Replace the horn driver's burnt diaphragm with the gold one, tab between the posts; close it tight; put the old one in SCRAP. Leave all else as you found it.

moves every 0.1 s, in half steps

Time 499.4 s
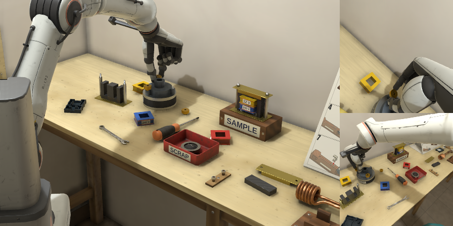C526 R490678694500600500553500585010t521544676i522588679m509561605r486558594l469556585e433588573

Rt500503500i500499499
R499500497500510500500t500501500i500496499
R497500497500526500500t501505499i501492498m500500498r500500498l501500498
R497498497500540500500t501509497i502487497m500499495r500500496l501501496
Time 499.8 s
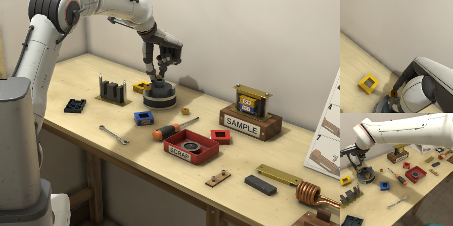C526 R490678694499600501564500577009t521544676i522588679m509562604r486558593l470556584e432588573

R499500497498552499500t501511497i502485496r500500496
R498500499498558499500m500500495r500500496l501501496
R498500499498568499500m500500495r500500496l501501497
R499500497498578499500t502511497r500501496l501501497
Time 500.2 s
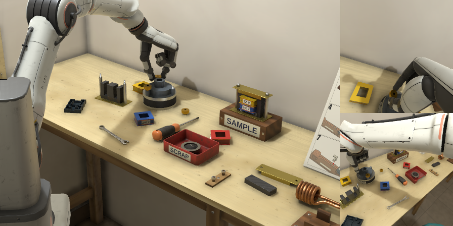C526 R491678694499600501592500538008t521545676i522586678m509561598r486558587l470557579e429591579

R497500497498580499500m500500496r500501496l500501497
R496500499498574499500m500500496r500501496l500501497
R498500499496568501500
R500500500496560501500m500500496r500501496l500501497
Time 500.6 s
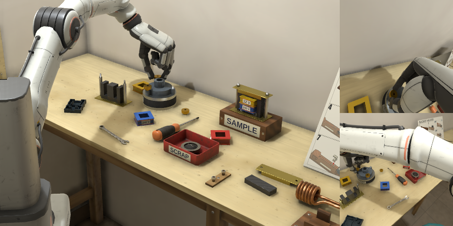C526 R491678694500600501599500485008t521544676i522585678m510562594r486559583l469559575e429604592

R498500499497550501500
R499500497497538501500i502489496m500501497r499501497l500501497
R499500497497524501500
R496500499498510499500m500502498r499502499l500500499
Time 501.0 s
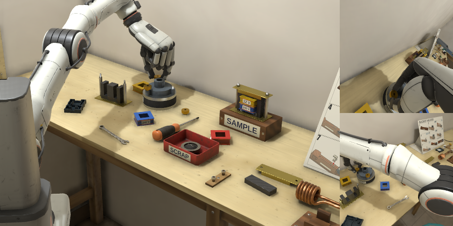C526 R491678695500600501592500461009t520544676i522586678m510563590r486560580l469560572e431621602

hold
hold
R499498497499492502500t502509498i501490498
R499498497499482502500t501504499i500496499
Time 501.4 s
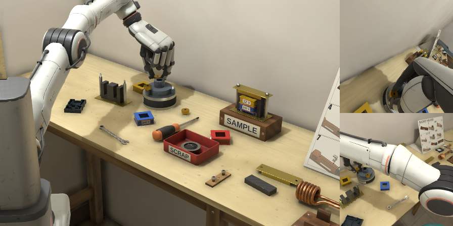C526 R490678694500600500594500465010t521544676i522586678m510564589r485561580l468560572e430621602

R499498497500470500500t500499500i500501500r500499500
R499496497503458499500t499499500
R499496497503450499500t499498500i500502500
R499494497503446499500t499497500i500502500
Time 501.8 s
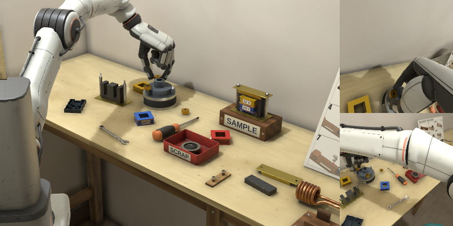C526 R490678694500600499600500497013t521542676i522589678m510564589r485560580l468560572e429605593

R499494497502440501500t500495500i500505500m500499502r500500501l500499501
R499494497502436501500t500497500i499505499m500498507r500498506l501498505
R499496497504436499500t501499500m500499505r500499505l501498504
R499496497504436499500m499499510r500498510l501498508
